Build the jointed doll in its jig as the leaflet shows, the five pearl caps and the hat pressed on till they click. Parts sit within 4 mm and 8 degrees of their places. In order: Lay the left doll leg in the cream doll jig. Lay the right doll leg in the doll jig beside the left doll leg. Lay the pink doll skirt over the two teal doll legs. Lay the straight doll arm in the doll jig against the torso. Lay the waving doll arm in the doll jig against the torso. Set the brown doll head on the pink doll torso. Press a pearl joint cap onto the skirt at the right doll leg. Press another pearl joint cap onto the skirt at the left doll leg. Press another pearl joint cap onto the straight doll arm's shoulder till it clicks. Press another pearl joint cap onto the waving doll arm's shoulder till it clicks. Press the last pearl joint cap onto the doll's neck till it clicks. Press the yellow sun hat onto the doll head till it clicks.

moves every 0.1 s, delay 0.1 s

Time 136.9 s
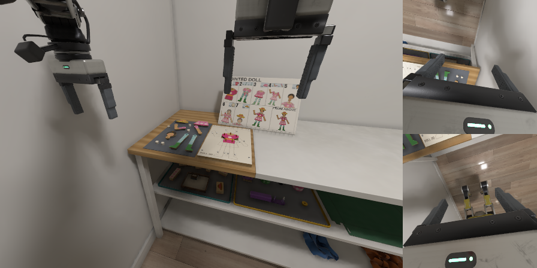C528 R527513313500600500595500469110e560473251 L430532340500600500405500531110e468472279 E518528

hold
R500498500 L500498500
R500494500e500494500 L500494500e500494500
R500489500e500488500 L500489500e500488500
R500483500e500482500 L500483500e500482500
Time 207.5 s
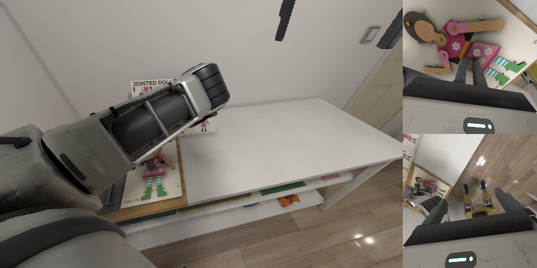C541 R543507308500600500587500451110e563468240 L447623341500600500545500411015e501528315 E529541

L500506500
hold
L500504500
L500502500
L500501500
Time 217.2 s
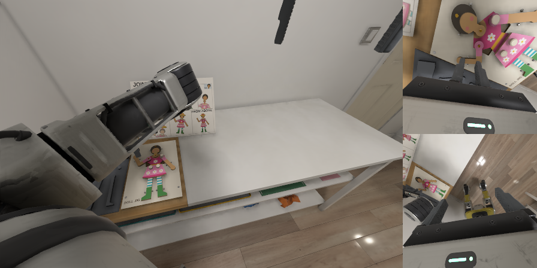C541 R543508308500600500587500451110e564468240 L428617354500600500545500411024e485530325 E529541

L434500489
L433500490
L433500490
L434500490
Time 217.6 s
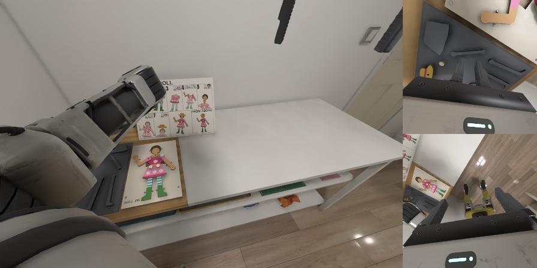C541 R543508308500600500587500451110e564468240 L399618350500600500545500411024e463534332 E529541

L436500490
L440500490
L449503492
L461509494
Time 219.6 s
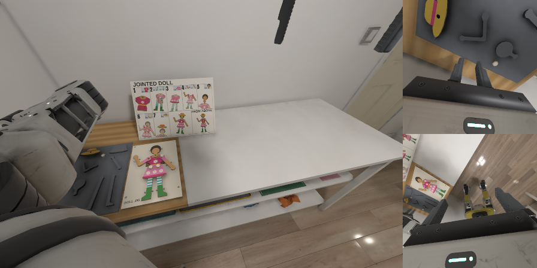C541 R543508308500600500587500451110e564468240 L363618337500600500545501411028e431538329 E529541

L515507464
L512513474
L507515486
L502513494
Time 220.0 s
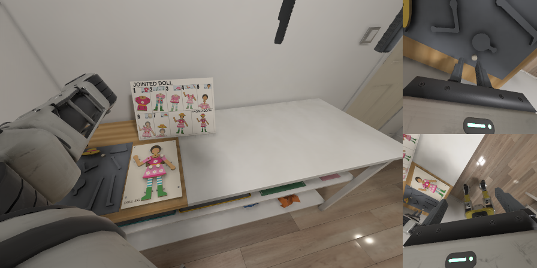C541 R543508308500600500587500451110e564468240 L368620324500600501545501411028e434537330 E529541

L500507498
L500502500
hold
hold
L500502500
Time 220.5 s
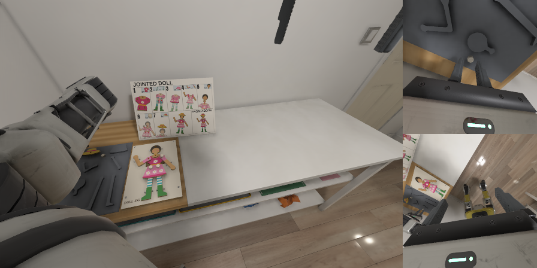C541 R543508308500600500587500451110e564468240 L369624323500600500545500411028e434539330 E529541

L500504500
L500507499
L500510499
L500511500
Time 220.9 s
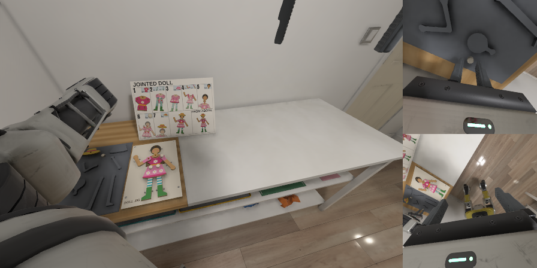C541 R543508308500600500587500451110e564468240 L369625322500600500545500411028e434540330 E529541

L500510500
L500507500
L500505500
hold
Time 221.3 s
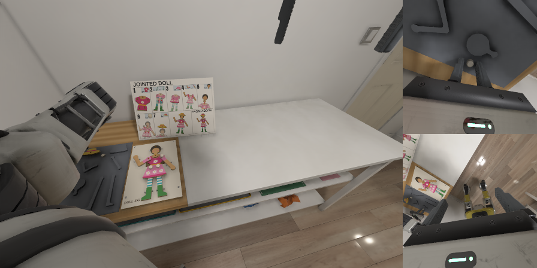C541 R543508308500600500587500451110e564468240 L369630322500600500545500411028e433542329 E529541

hold
hold
L501500500500500500480
hold
hold
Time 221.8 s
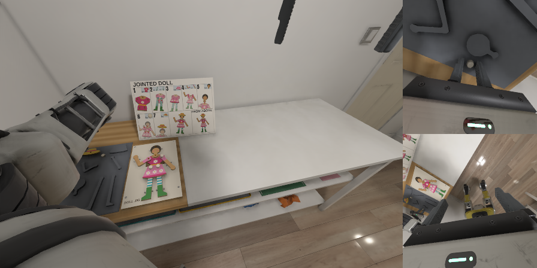C541 R543508308500600500587500451110e564468240 L369630322500600500545500411015e433542329 E529541

hold
L500496500
L500490500
L502481501
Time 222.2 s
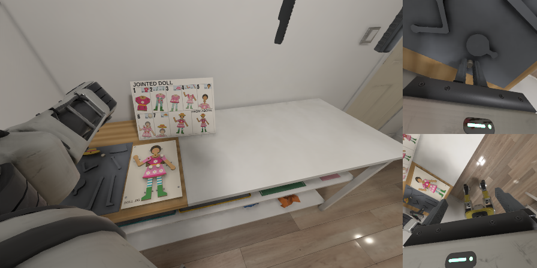C541 R543508308500600500587500451110e564468240 L369628322500600500545500411015e433541329 E529541

L506472503
L519472509
L538482518
L553492525
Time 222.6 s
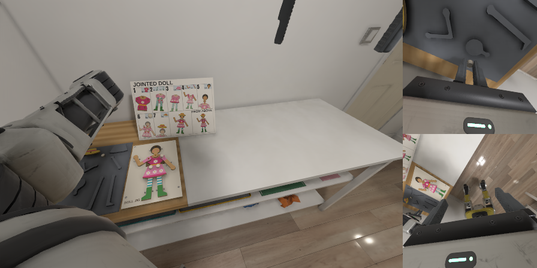C541 R543508308500600500587500451110e564468240 L378618326500600500545500411015e444534332 E529541

L560498527
L561500528
L561500528
L561500528
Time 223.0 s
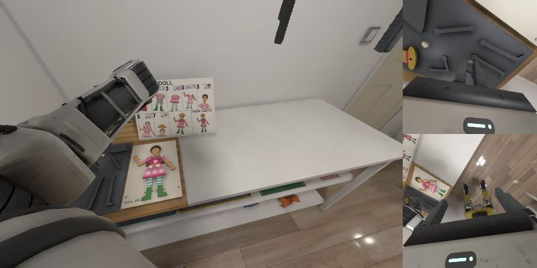C541 R543508308500600500587500451110e564468240 L403617338499600500545500411015e468530331 E529541

L561501528
L559500528
L555500526
L548503522
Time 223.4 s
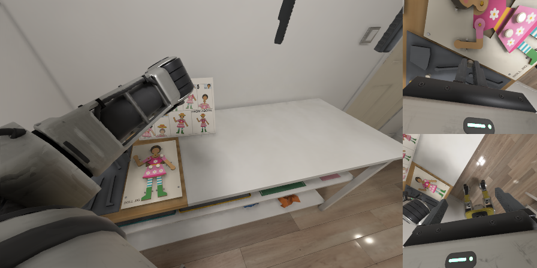C541 R543508308500600500587500451110e564468240 L426617348499600500545500411015e483528326 E529541

L538507518
L525511511
L512513505
L503511502
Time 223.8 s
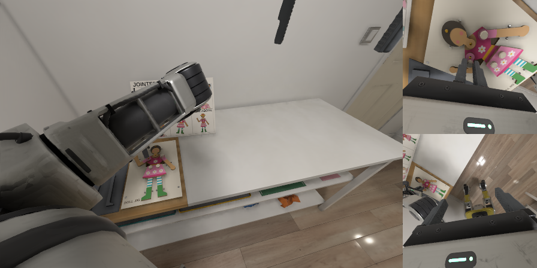C541 R543508308500600500587500451110e564468240 L440621354500600499545500411015e493529321 E529541

L500505501
hold
hold
L500501500
L500503500
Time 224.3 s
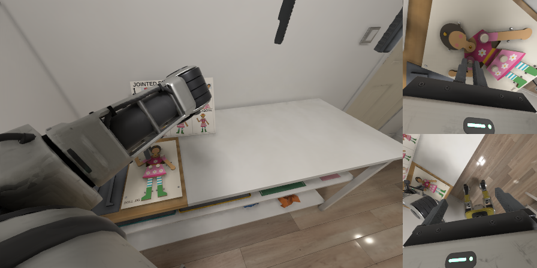C541 R543508308500600500587500451110e564468240 L441623355500600500545500411015e493531321 E529541

L500504500
L500505500
L500505500501500500500
L500505500
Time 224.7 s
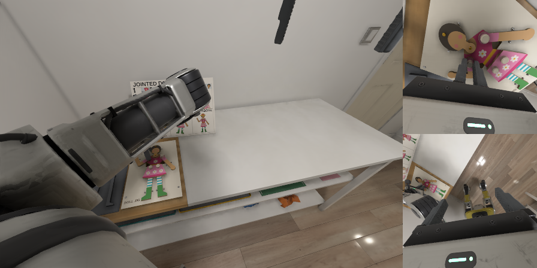C541 R543508308500600500587500451110e564468240 L441625355500600500545500411015e492532321 E529541

L500504500
L500505500
hold
L500505500
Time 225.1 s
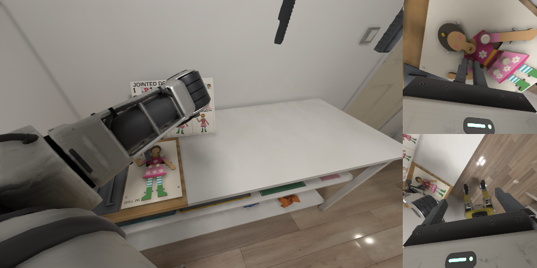C541 R543508308500600500587500451110e564468240 L441626355500600501545501411015e492533321 E529541

L500503501
L500501501
hold
L500500501
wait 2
L500500501500500500510
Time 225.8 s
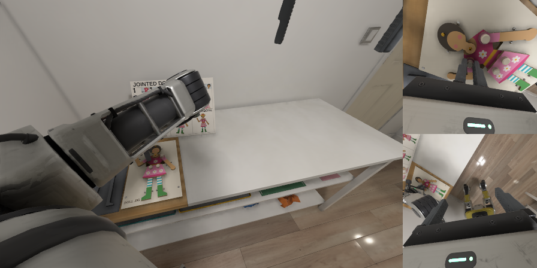C541 R543508308500600500587500451110e564468240 L441626355500600500545500411015e492533321 E529541

L500500501500500500509
hold
hold
L500498499
L499493499e500492501
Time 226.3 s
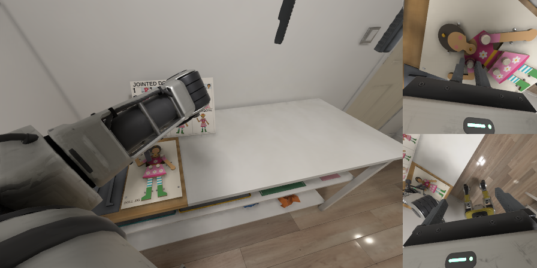C541 R543508308500600500587500451110e564468240 L441626355500600500545500411024e492533321 E529541

L495486501
L488480502
L475482503
L460489505
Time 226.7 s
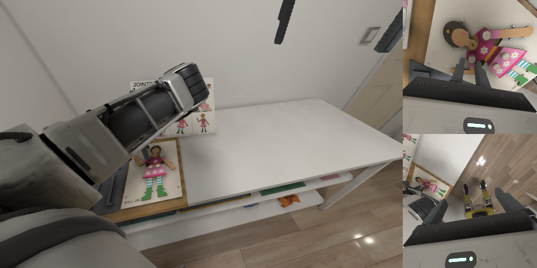C541 R543508308500600500587500451110e564468240 L437619355500600500545500411024e489528323 E529541

L448497506
L442500507
L440500508
L440500508
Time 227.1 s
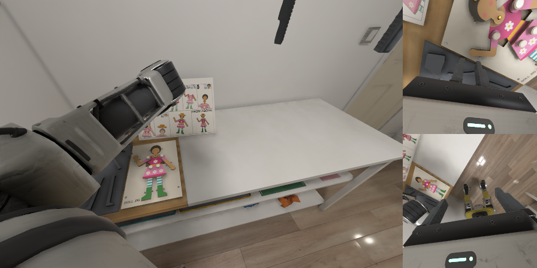C541 R543508308500600500587500451110e564468240 L415618358500600500545500411024e470532330 E529541

L443500507
L448500506
L458504505
L469511504
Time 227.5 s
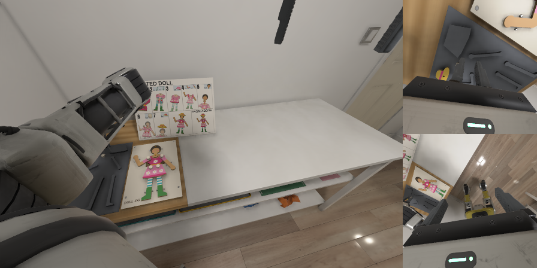C541 R543508308500600500587500451110e564468240 L391618361500600500545500411024e450537332 E529541

L481514503
L491513502
L498509501
L500505500
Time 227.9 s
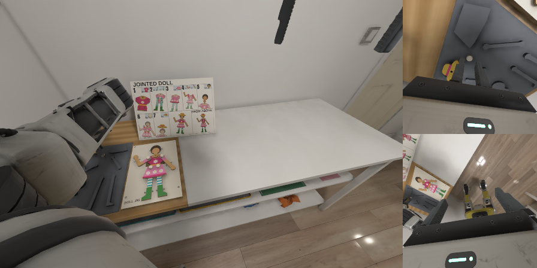C541 R543508308500600500587500451110e564468240 L384622363500600500545500411024e443541331 E529541

hold
hold
hold
L501502500500500500504
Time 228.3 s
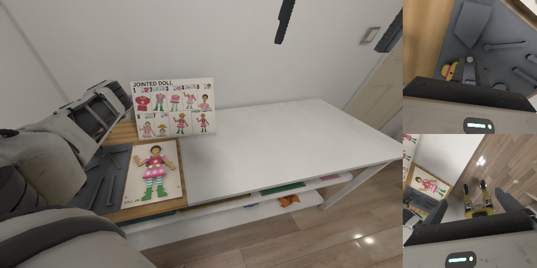C541 R543508308500600500587500451110e564468240 L384624363500600500545500411024e443541331 E529541

L500504500
L500507500
L499510500
L500511500
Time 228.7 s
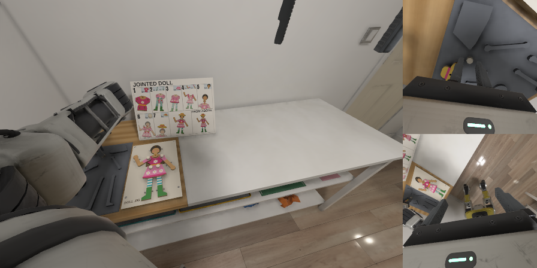C541 R543508308500600500587500451110e564468240 L384627363500600500545500411028e442543331 E529541

L500510500
L500507500
L500504500
L500502500
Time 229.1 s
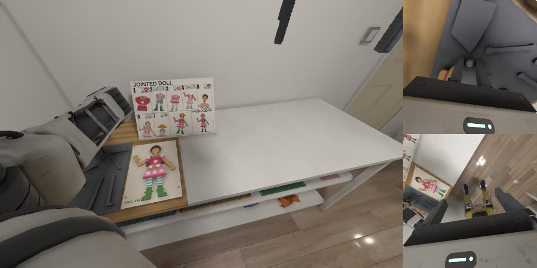C541 R543508308500600500587500451110e564468240 L384630363500600500545500411028e442545331 E529541

L500501500
hold
hold
L500500500500500500480
hold
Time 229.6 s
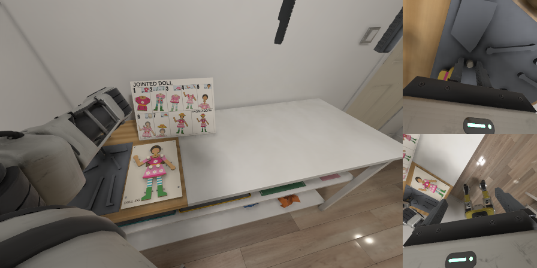C541 R543508308500600500587500451110e564468240 L384630363500600500545500411025e441545330 E529541

hold
hold
L500497500
L500491500
L503481500
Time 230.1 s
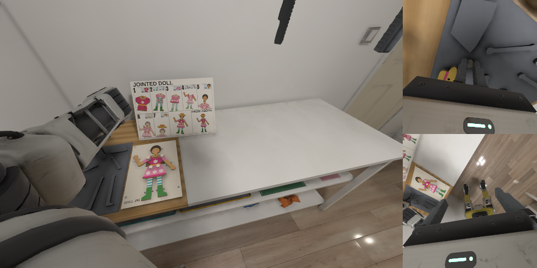C541 R543508308500600500587500451110e564468240 L384629362500600500545500411015e442544331 E529541

L506471500
L521472499
L541482499
L557492499
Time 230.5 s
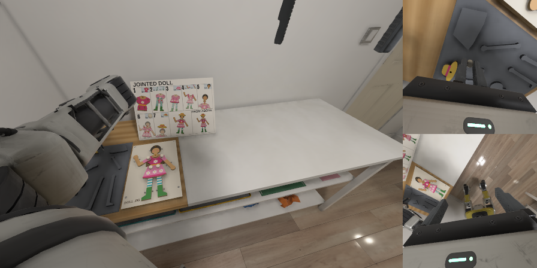C541 R543508308500600500587500451110e564468240 L390619362500600501545501411015e453536333 E529541

L565498498
L567500497
L567500498
L564500498
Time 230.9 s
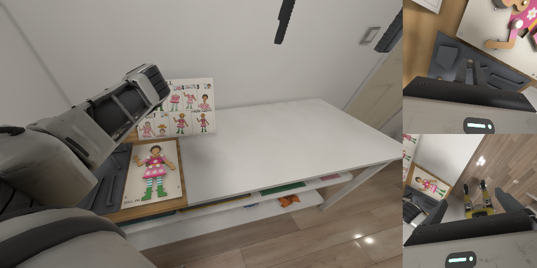C541 R543508308500600500587500451110e564468240 L414618361500600501545501411015e472532330 E529541

L560500498
L551503498
L541507499
L527511499
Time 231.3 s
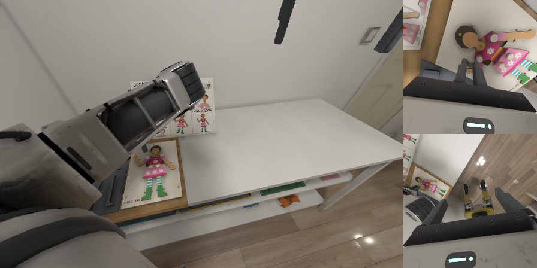C541 R543508308500600500587500451110e564468240 L439618360499600500545501411015e491529322 E529541

L513513500
L504510500
L501505500
hold
